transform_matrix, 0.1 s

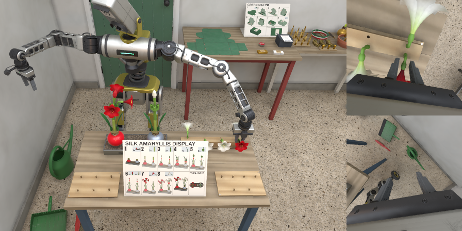R 191 -584 270, 0 0 -100, -45 -89 0, 64. L 269 672 79, -6 -1 -100, -15 99 0, 27. Base. Camera 1368 377 1254, -73 -7 -68, -12 99 3
right matrix: 0.893 -0.451 0.001 0.191 -0.451 -0.893 0.000 -0.584 0.001 -0.001 -1.000 0.270; gripper: 0.064
left matrix: -0.987 -0.148 -0.059 0.269 -0.148 0.989 -0.013 0.672 0.060 -0.004 -0.998 0.079; gripper: 0.027
base: 0.000 0.000 0.000

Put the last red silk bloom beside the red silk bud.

left matrix: -0.987 -0.148 -0.058 0.270 -0.148 0.989 -0.012 0.672 0.060 -0.004 -0.998 0.079; gripper: 0.000
